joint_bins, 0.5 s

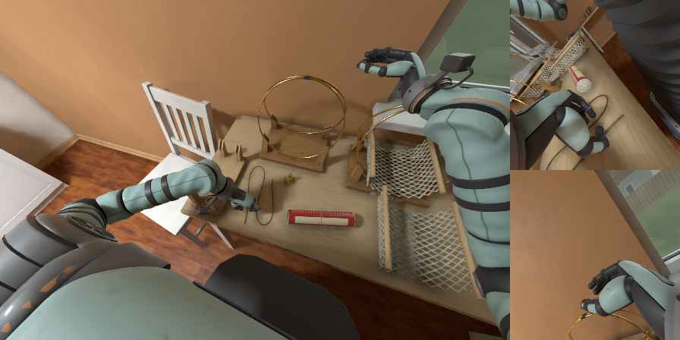R joints 52 29 -21 110 45 -52 116, 579 -12 1162, 25 96 -10, 97 -24 9, 19, tips 13 24 105, 17 55 105, 3 55 106. L joints 9 54 -28 129 82 -72 -8, 313 176 790, 0 0 -100, -29 96 0, 10, tips 14 -24 90, 15 -56 91, 5 -37 62. Torso joints 239. Base. Head 24 49. Camera 130 32 1352, 50 27 -82, 40 -91 -5

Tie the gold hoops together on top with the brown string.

128 128 128 128 128 128 128 60 128 128 128 128 128 128 128 128 128 122 118 122 113 117 139 113 31 128 128 128 128 128 128 128 128 128 128 128 128 128 128 128
